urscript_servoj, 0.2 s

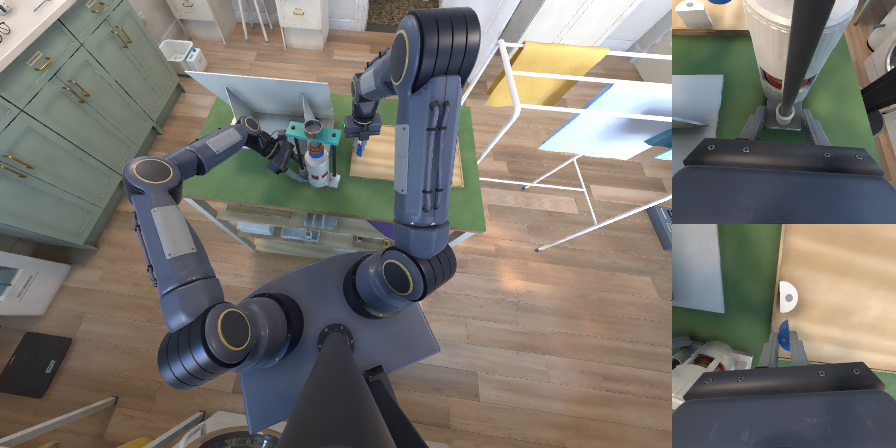R joints -10 43 -27 89 -3 48 4, 520 -284 72, 0 0 -100, -22 -98 0, 15. L joints 6 81 37 56 -16 69 -102, 524 -71 18, -39 -59 -70, -83 55 0, 51. Torso joints 529. Base. Camera 28 -20 698, 36 -13 -92, -34 -94 0
servoj([-0.1658, 0.7498, -0.4629, 1.5463, -0.0482, 0.8330, 0.0780]) # right
rq_move(220) # right
servoj([0.0969, 1.4175, 0.6487, 0.9819, -0.2824, 1.2064, -1.7727]) # left
rq_move(137) # left
set_torso([0.529])
set_base([0.000, 0.000, 0.0000])

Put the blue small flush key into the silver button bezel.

servoj([-0.2276, 0.6597, -0.4892, 1.5157, -0.0651, 0.9641, 0.1297]) # right
rq_move(254) # right
servoj([0.0957, 1.4192, 0.6468, 0.9815, -0.2842, 1.2029, -1.7708]) # left
rq_move(159) # left
set_base([0.000, 0.000, 0.0002])
